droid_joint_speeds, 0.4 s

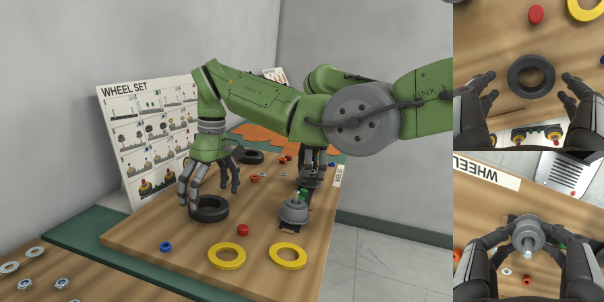R joints 2 -53 65 87 43 -124 -68, 328 -207 54, 0 0 -100, -33 95 0, 38, tips 19 -27 146, 18 27 146, -18 27 146, -18 -27 146. L joints -20 0 50 49 43 -124 -48, 514 43 63, 0 0 -100, 35 94 0, 108, tips 18 62 146, 18 -62 146, -18 -62 146, -18 62 146. Torso joints 740. Base. Camera 246 611 387, 36 -87 -33, -92 -39 4

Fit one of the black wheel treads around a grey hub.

[0.00, 0.00, 0.00, 0.00, 0.00, 0.00, 0.00, 0.82, 0.000, 0.000, 0.000, 0.000, 0.000, 0.000, 0.000, 0.000, 0.000, 0.000, 0.000, 0.000, 0.03, 0.01, -0.08, 0.01, -0.06, 0.10, -0.09, 0.14, 0.000, 0.000, 0.000, 0.000, 0.000, 0.000, 0.000, 0.000, 0.000, 0.000, 0.000, 0.000, 0.000, 0.000, 0.000, 0.000]
